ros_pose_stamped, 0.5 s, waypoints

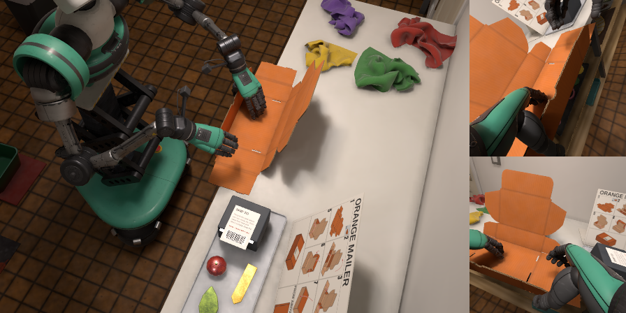R 507 -112 895, 9 47 -88, 100 -4 8, 76, tips 15 2 124, 21 92 125, 4 92 125, -13 92 122, -27 94 107. L 514 98 820, 0 8 -100, -82 57 5, 96, tips 16 8 123, 21 -106 124, 4 -106 125, -12 -107 122, -28 -104 102. Base. Camera 819 -864 2073, -18 51 -84, 94 34 0
right_pose: {position: {x: 0.5072, y: -0.1122, z: 0.8953}, orientation: {x: -0.691, y: -0.680, z: -0.203, w: 0.139}}
right_gripper: {position: 0.0757}
right_thumb: {thumb_x: 0.0147, thumb_y: 0.0016, thumb_z: 0.1243}
right_index: {index_x: 0.0212, index_y: 0.0922, index_z: 0.1252}
right_middle: {middle_x: 0.0038, middle_y: 0.0923, middle_z: 0.1252}
right_ring: {ring_x: -0.0127, ring_y: 0.0925, ring_z: 0.1217}
right_little: {little_x: -0.0275, little_y: 0.0939, little_z: 0.1075}
left_pose: {position: {x: 0.5142, y: 0.0981, z: 0.8195}, orientation: {x: -0.462, y: 0.886, z: 0.035, w: 0.016}}
left_gripper: {position: 0.0960}
left_thumb: {thumb_x: 0.0156, thumb_y: 0.0083, thumb_z: 0.1226}
left_index: {index_x: 0.0208, index_y: -0.1060, index_z: 0.1240}
left_middle: {middle_x: 0.0041, middle_y: -0.1060, middle_z: 0.1254}
left_ring: {ring_x: -0.0125, ring_y: -0.1073, ring_z: 0.1220}
left_little: {little_x: -0.0282, little_y: -0.1040, little_z: 0.1025}
base: {forward: 0.0000, left: 0.0000, turn_left: 0.000}

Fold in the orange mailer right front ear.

right_pose: {position: {x: 0.5588, y: -0.0923, z: 0.8452}, orientation: {x: -0.694, y: -0.678, z: -0.199, w: 0.141}}
right_gripper: {position: 0.0754}
right_thumb: {thumb_x: 0.0149, thumb_y: 0.0024, thumb_z: 0.1246}
right_middle: {middle_x: 0.0040, middle_y: 0.0915, middle_z: 0.1254}
right_ring: {ring_x: -0.0126, ring_y: 0.0923, ring_z: 0.1217}
right_little: {little_x: -0.0273, little_y: 0.0933, little_z: 0.1076}
left_pose: {position: {x: 0.5148, y: 0.0984, z: 0.8014}, orientation: {x: -0.461, y: 0.886, z: 0.059, w: -0.005}}
left_thumb: {thumb_x: 0.0151, thumb_y: 0.0073, thumb_z: 0.1227}
left_index: {index_x: 0.0207, index_y: -0.1061, index_z: 0.1239}
left_middle: {middle_x: 0.0041, middle_y: -0.1156, middle_z: 0.1248}
left_little: {little_x: -0.0281, little_y: -0.1042, little_z: 0.1025}
base: {forward: 0.0000, left: -0.0001, turn_left: 0.000}
